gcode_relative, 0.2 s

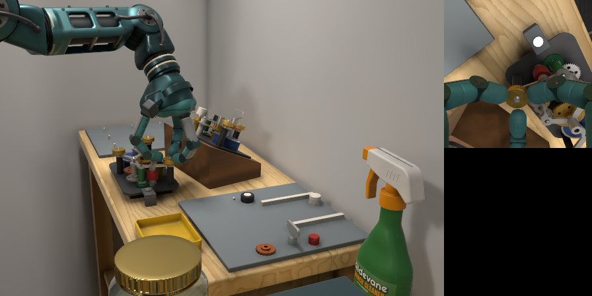R 370 149 65, -1 0 -100, -73 68 1, 24, tips 0 -21 136, 17 10 137, -18 10 136. Base. Camera 458 -701 379, 1 95 -32, 100 -1 1

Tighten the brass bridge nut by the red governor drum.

G91 G1 X0.4 Y-0.4 Z0.2 A0.0 B0.0 C23.8 S25.6
M100 (index) 1.3 0.8 0.1
